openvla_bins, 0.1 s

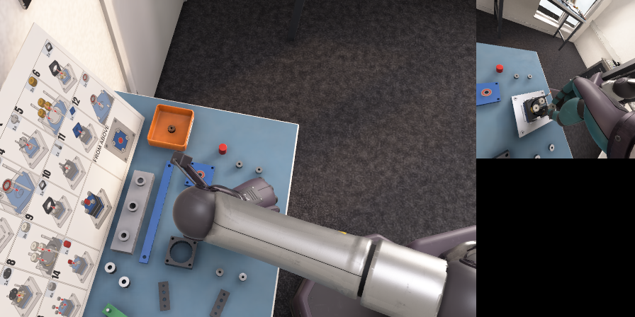R 18 97 843, -6 42 90, 82 -49 28, 4, tips 16 33 124, 16 60 125, 6 44 67, -10 41 59, -21 40 54. Base. Camera 925, 6 -42 -91

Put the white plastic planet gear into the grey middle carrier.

128 129 130 128 128 128 0 128 128 128 128 128 128 128 128 128 128 128 128 128 128 128 128 128 128
